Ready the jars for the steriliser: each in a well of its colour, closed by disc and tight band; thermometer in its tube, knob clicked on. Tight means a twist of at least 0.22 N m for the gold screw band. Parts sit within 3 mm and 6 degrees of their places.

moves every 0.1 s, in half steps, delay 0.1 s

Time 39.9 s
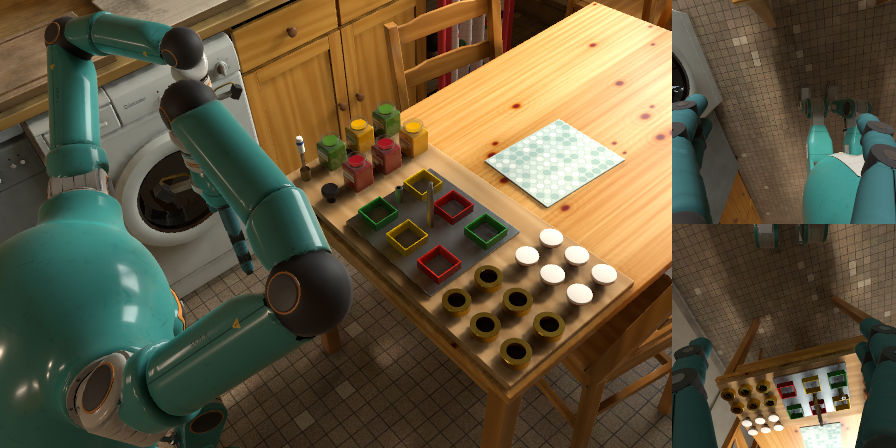C546 R440667413500600500461500592126t500425646i512574647m488574647e477627351 L417689489501600500539500408126t500575645i512426647m488426647e352641525

hold
B504498503
B514494510
B527489519
B539485528
B549481535
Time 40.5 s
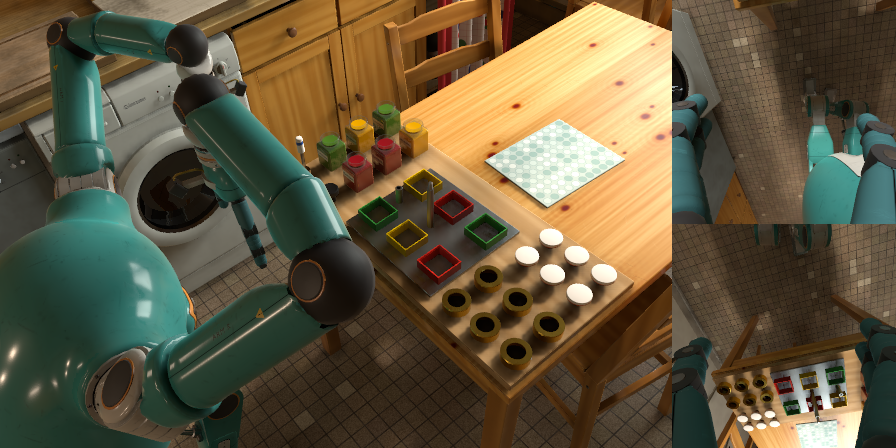C546 R449666417500600500456500590126t500425646i512574647m488574647e490627357 L422689492501600500544500410126t500575645i512426647m488426647e356641524

B555479540
B557479541
B555480540
B549481536
B540484530
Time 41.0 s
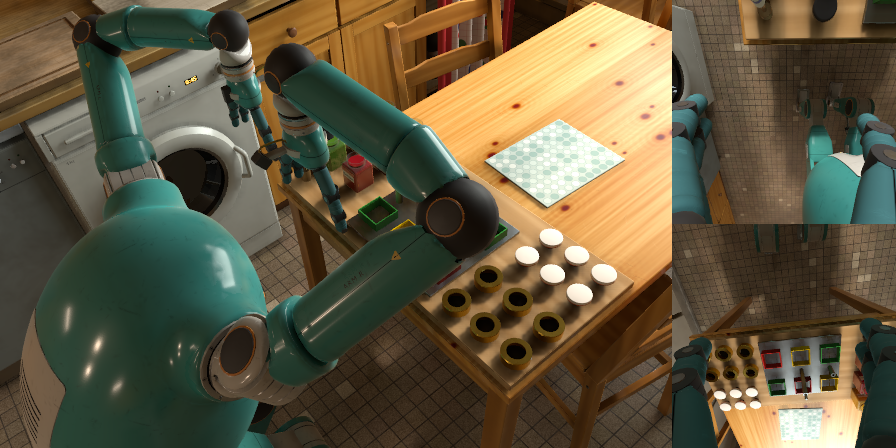C546 R476667432500600500444500583126t500425646i512574647m488574647e525627378 L439689502500600500557500418126t500575645i512426647m488426647e368641524

B529489521
B516494511
hold
hold
hold
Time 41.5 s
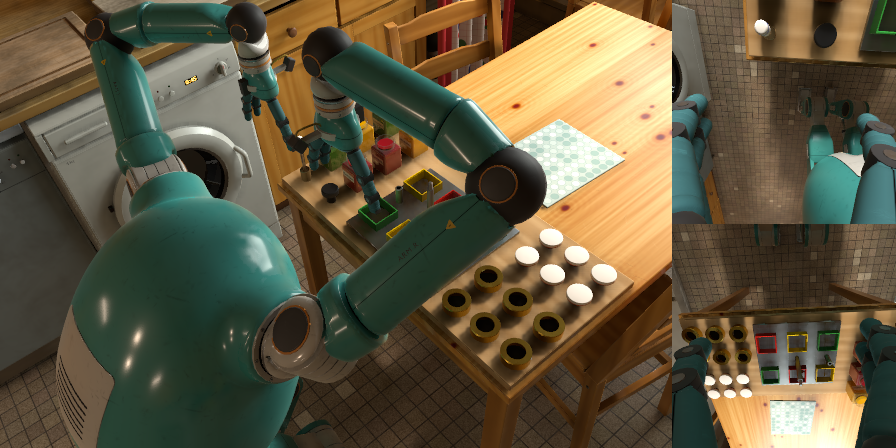C546 R483667437500600500441500580126t500425646i512574647m488574647e534627385 L443689505500600500560500420126t500575645i512426647m488426647e371641524

hold
hold
hold
hold
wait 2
L501500504499498498500
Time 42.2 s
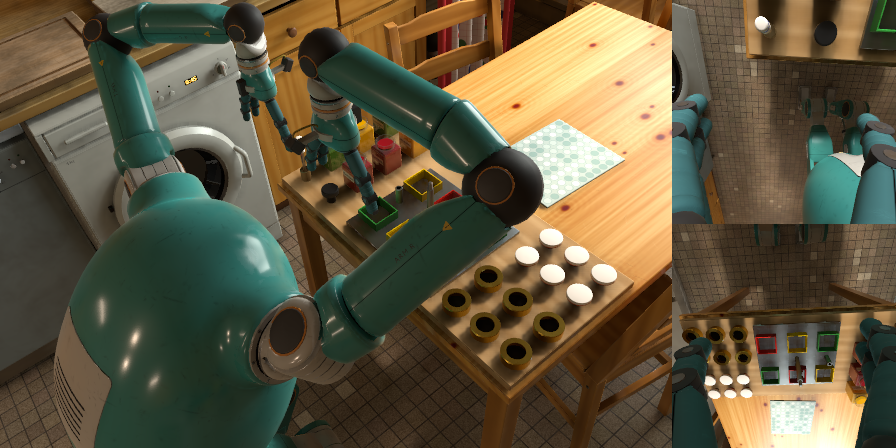C546 R483667437500600500441500580126t500425646i512574647m488574647e534627385 L443689505500600500560500420126t500575645i512426647m488426647e371641524

L500500506
L501498510498496499500
L502498514497494497500e492508502
L502500516497494495500e488512503
L503500518496494493500e487518505
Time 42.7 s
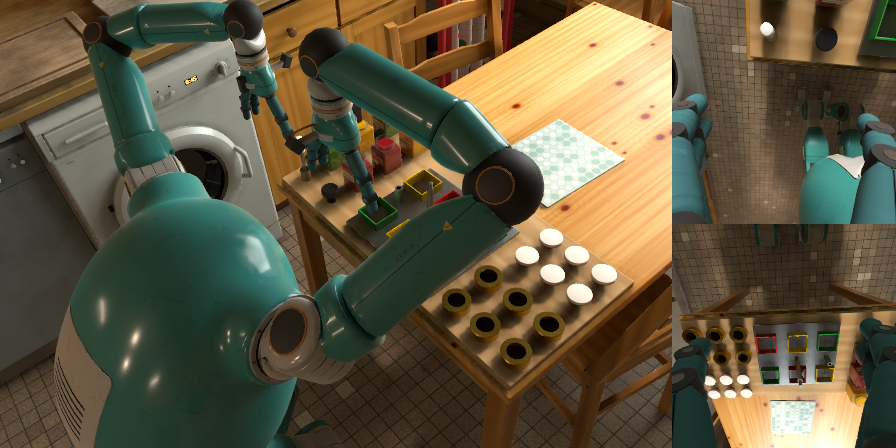C546 R483667437500600500441499580126t500425646i512574647m488574647e534627385 L443689508504600498563496423126t500575645i512426647m488426647e369643525

L503500520494492493500e489520507
L504500522494492493500e492522508
L506502523492492494500e492526510
L508504523492492492500e495528512
L510506522492492492500
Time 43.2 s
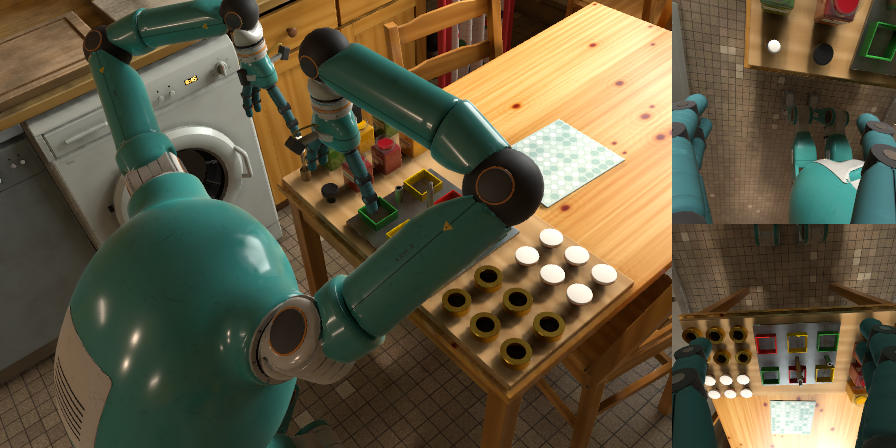C546 R483667437500600500441500580126t500425646i512574647m488574647e534627385 L445689513511599492568487428126t500575645i512426647m488426647e367650528

L514506521492492492500
L516510521490494494500e506530515
L522512519490496494500e510530516
L527510516490498494500e520532520
L528512513489500497500e526530520
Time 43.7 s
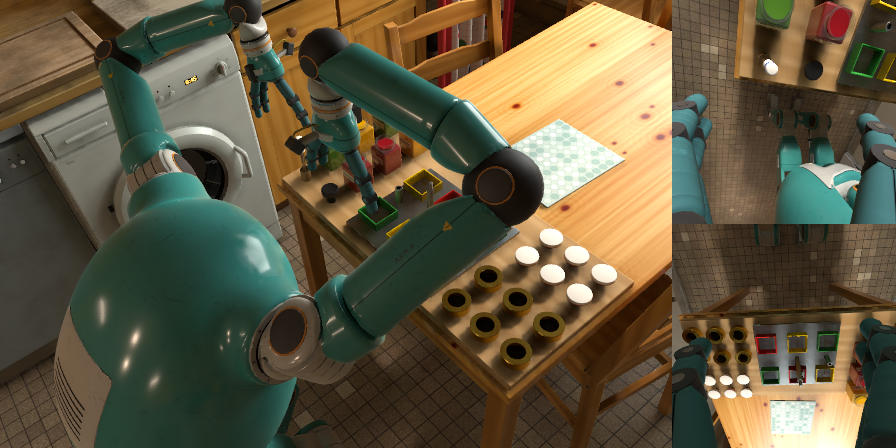C546 R483667437500600500441500580126t500425646i512574647m488574647e534627385 L450691518517597483570476433126t500575645i512426647m488426647e369659532

L534512510491500496500e530524519
L536514505493502498500e536524519
L539514500494504500500e544520519
L543512497494506502500e546512517
L545510497496506501500e549504514
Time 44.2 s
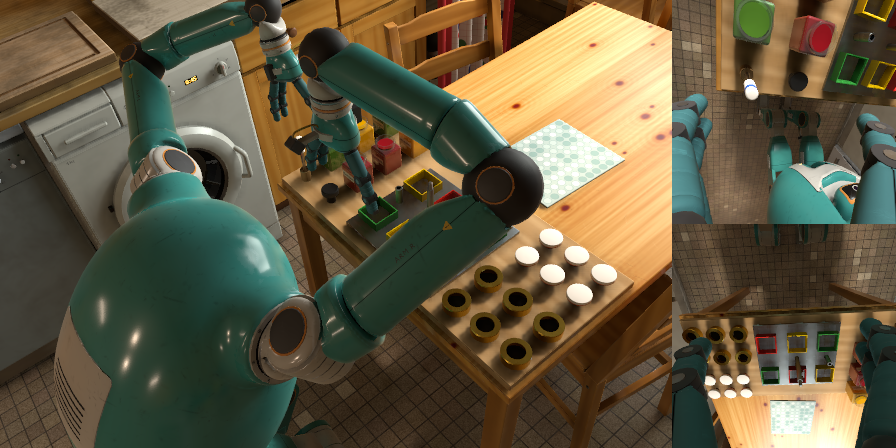C546 R483667437500600500441500580126t500425646i512574647m488574647e534627385 L460695519518595476568470433126t500575645i512426647m488426647e380665537

L544508493499506502500e549502512
L543506491503508503500e550496510
L543504489505508505500e553488507
L542502487505508505500e550482503
L541500489508506506500e550480501
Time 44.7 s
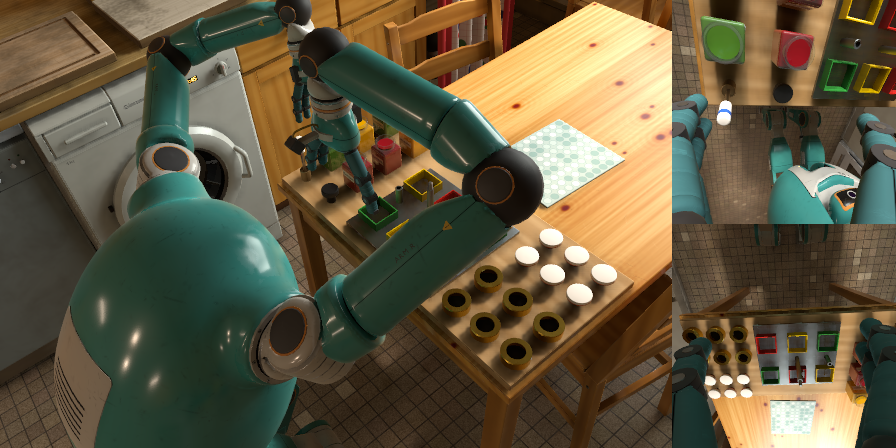C546 R483667437500600500441500580126t500425646i512574647m488574647e534627385 L472696517512596476564474428126t500575645i512426647m488426647e394663540

L535498491510506506500e547476498
L531496492510506506500e544470495
L529496492512506507500e544470493
L528492495514506505500e539466490
L522490498514504505500e532468489
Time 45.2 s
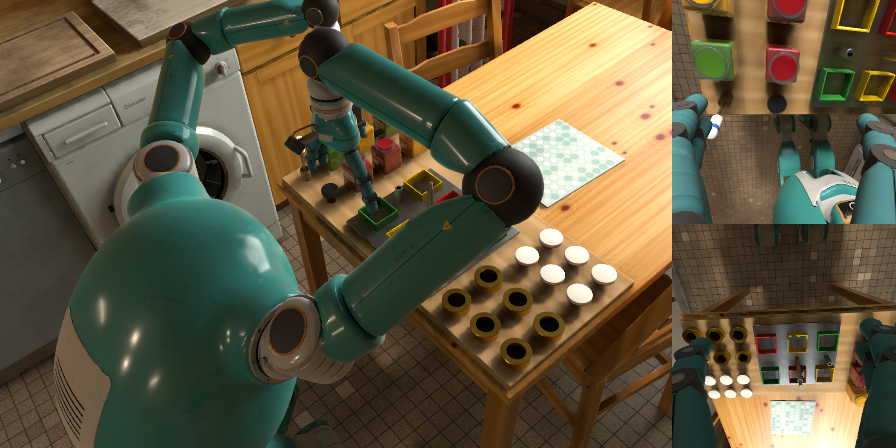C546 R483667437500600500441500580126t500425646i512574647m488574647e534627385 L480695515505599486562486422126t500575645i512426647m488426647e406655538

L518490499512502505500e528470489
L516492500512502505500e524468488
L515492500511502503500e520474489
L511490501511502501500e518476489
L507492502509500502500e510480491
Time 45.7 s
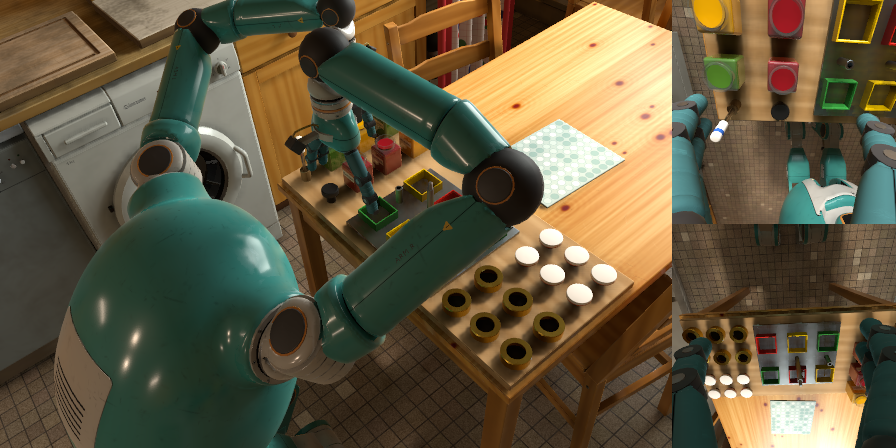C546 R483667437500600500441500580126t500425646i512574647m488574647e534627385 L484693515501600496560496420126t500575645i512426647m488426647e412648535

L506492500507500502500e509486494
L504496501504500501500e507492496
L502498501e503494497
hold
hold
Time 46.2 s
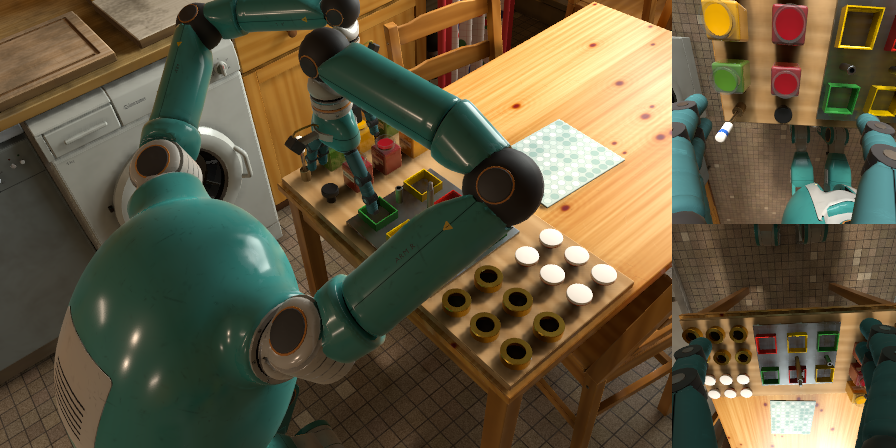C546 R483667437500600500441500580126t500425646i512574647m488574647e534627385 L485692516500600500560500420126t500575645i512426647m488426647e414645534

hold
R522512498500494500500t500508500i500492500m500492500 L500506500t500492500i500509500m500509500
R546528494500486500500t500512500i500488500m500488500 L500512500501500502500t500488500i500512500m500512500
R570542492500480500500t500511500i500489500m500489500 L500516500t500489500i500511500m500511500
R586550490499474498500t500509499i500490499m500490499 L500516500t500491500i500511500m500511500
R594554490499472498500t500507500i500489500m500489500 L500516500t500493500i500511500m500511500
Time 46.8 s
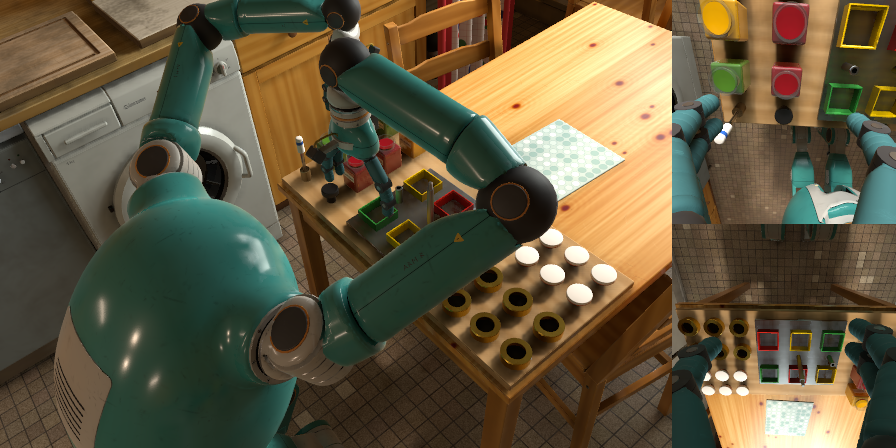C546 R494673435500600500432499573107t500437646i512562647m488562647e541636378 L485694516499600500560500420108t500563646i512438647m488438647e414646534

R594556490500472500500t500506500i500489500m500489500e532554448 L500516500t500494500i500511500m500511500
R596558489500472500500t500506500i500488500m500488500e527550443 L500518500t500494500i500511500m500511500
R594556488500472500500t500507500i500489500m500489500 L500518500t500494500i500510500m500510500
R594556490500472500500t500507500i500489500m500489500 L500522500t500493500i500504500m500504500
R594556490499472498500t500508500i500490500m500490500 L500524500t500492500i500504500m500504500
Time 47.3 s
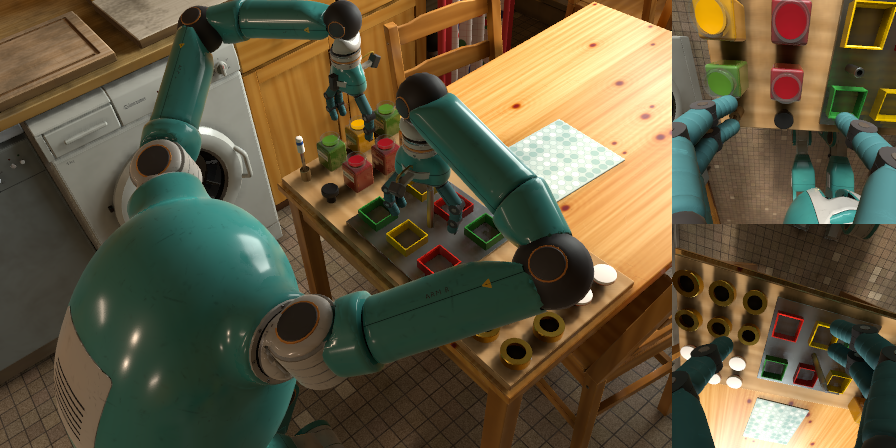C546 R520688432499600500415499553080t500447646i512545647m488545647e548650364 L485699516499600500560500420082t500554646i512454647m488454647e414648535

R594556490499472498500t500508500i500495500m500495500 L500526500i500500499m500500499
R594554490501472498500t500509500i500496500m500496500 L498526501t500496500i500507500m500507500
R596556489502472499500t500509500 L500526500t500500499i500501500m500501500
R596556489500470500500t500501500i500496500m500496500e502524477 L500526500t500497499
R594556490499470498500t500510498i500489498m500489498 L500524500t500492499i500505499m500505499
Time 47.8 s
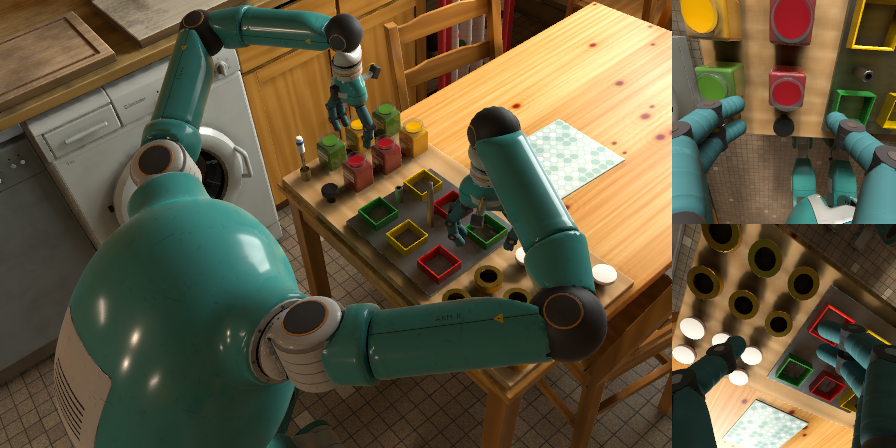C546 R546704429499600500404499530060t500459646i512537647m488537647e550660355 L485706516499600500561500420071t500547646i512458647m488458647e414651536

R595556492501472498500t500503499i500498499m500498499 L500520500t500482498i500513498m500513498
R594556490501472498500t500502500i500503500m500503500 L500516500t500500501i500499500m500499500
R596556489500472500500 L500514500t500505501
R594554490500472500500 L500512500
R589552491501472498500 L500512500
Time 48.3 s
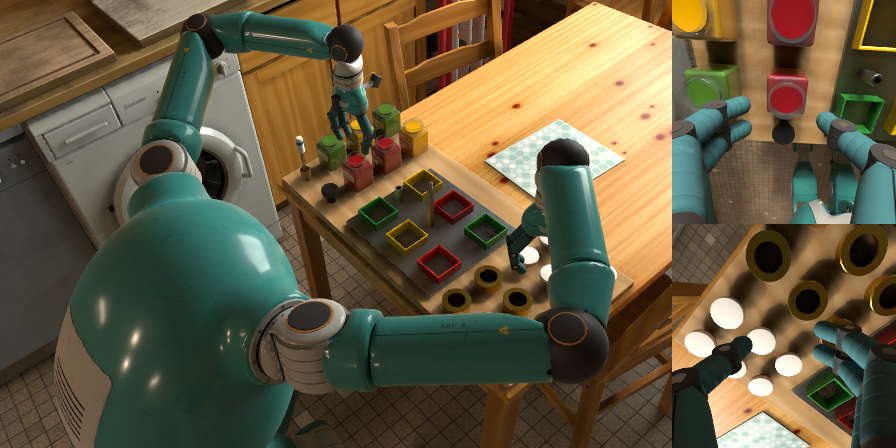C546 R572719426499600500400499504056t500462645i512536646m488536646e551668355 L485710516499600500560500420065t500542646i512460647m488460647e414653537

R571542494501478498500 L500514500
R551530497499484498500 L500512500i500499500m500499500
R525516500 L498508501
hold
R500500500
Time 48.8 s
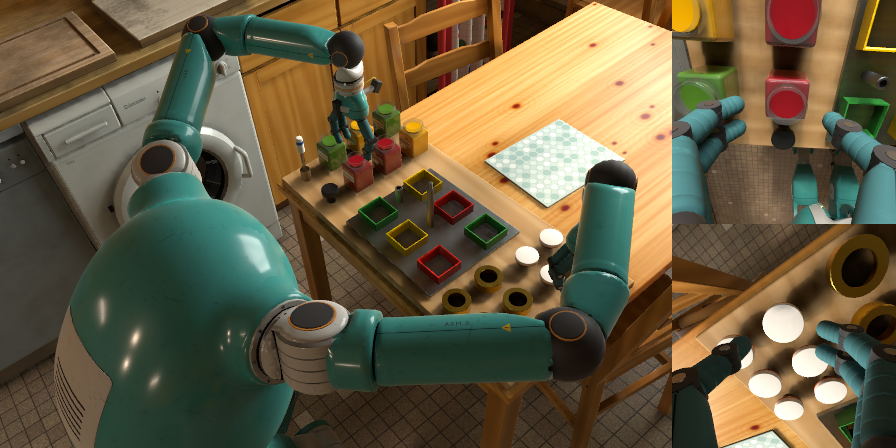C546 R586727424500600499401500489057t500462646i512536646m488536646e552671358 L485713516499600500560500420069t500544646i512458647m488458647e414654537

hold
L502504499t500496500i500504500m500504500
L501530496t500495500i500505500m500505500
L502556493502502499500i500505500m500505500e507512502
L501562496t500495500i500505500m500505500
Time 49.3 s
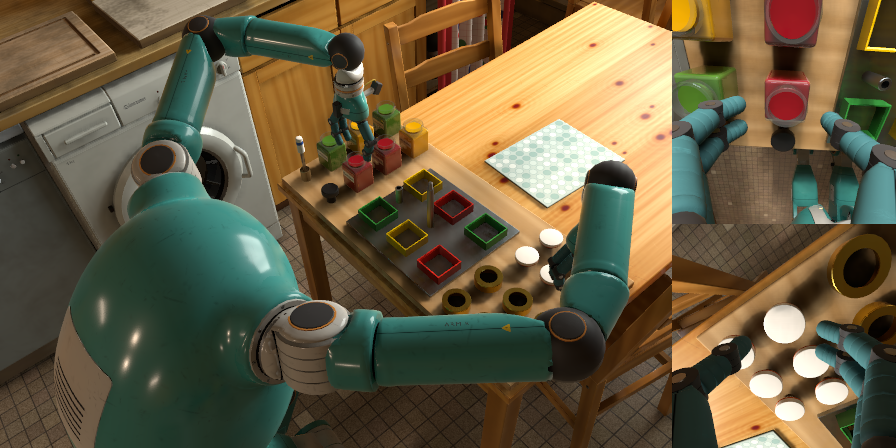C546 R586727424500600500401500489057t500462646i512536646m488536646e552672358 L485718515499600500560500420062t500540646i512461647m488461647e415655537

L501552498t500495500i500505500m500505500
L500540500t500495500i500505500m500505500
L500526500499500498500t500495500i500505500m500505500
L500514500t500494500i500505500m500505500
L500504500t500498500i500501500m500501500
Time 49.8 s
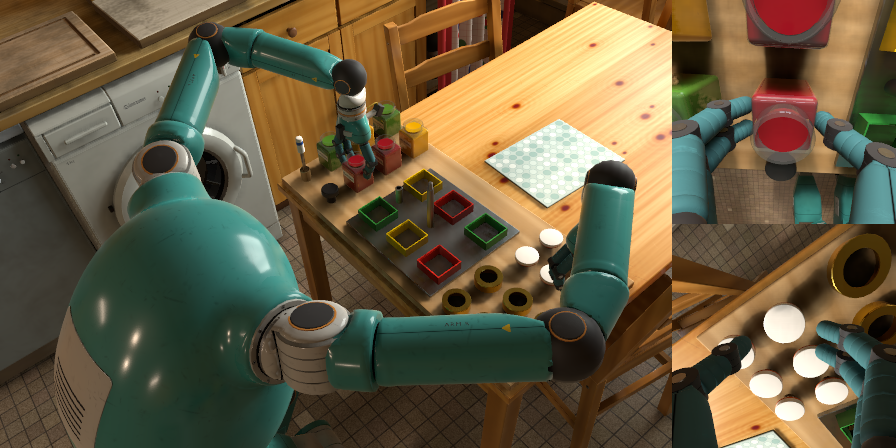C546 R586727424500600500401500489057t500462646i512536646m488536646e552671358 L485729515500600500560500420050t500534646i512467647m488467647e415659538

Lt500492498i500506499m500506499
Lt500484495i500512497m500512497
Lt500477493i500518496m500518496
L500500500
L500496500t500478493i500518496m500518496
L499488498
L504468493
L511450480
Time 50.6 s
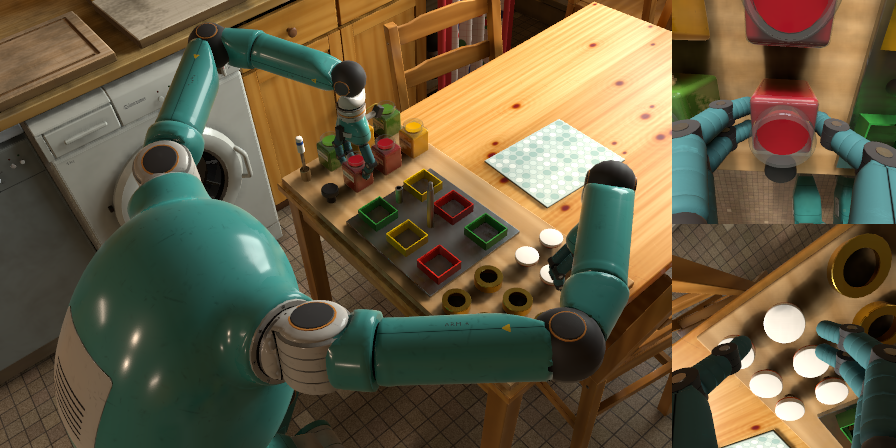C546 R586727424500600499401500489057t500462646i512536646m488536646e552672358 L485727515500600500560500420046t500531645i512468646m488468646e415658538

L527446454
L543450429e562474477
L551456412e577472470
L552462408e580476465
L554478405e584486459
